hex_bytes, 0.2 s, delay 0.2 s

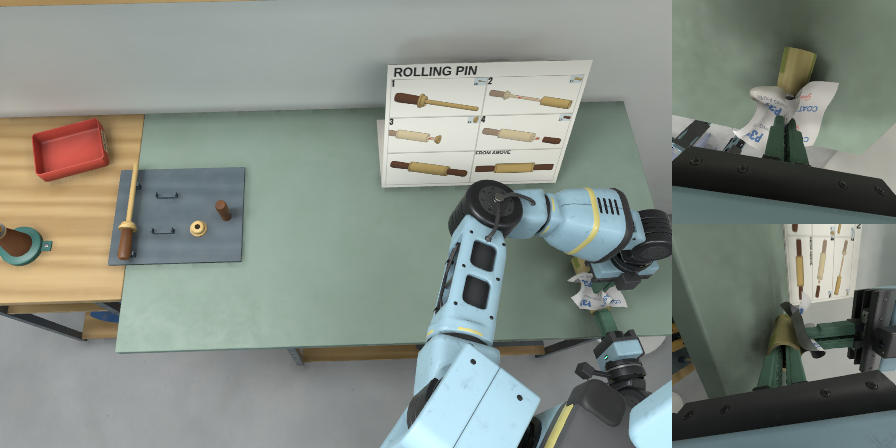R 559 1055 232, -8 19 98, -13 -97 18, 7. L 555 1029 269, 2 98 -19, 100 -1 8, 3. Base. Camera 1097, 0 93 37, 100 0 0

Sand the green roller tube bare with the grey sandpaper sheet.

800800800800800800CCC800800800800800800F18800800800
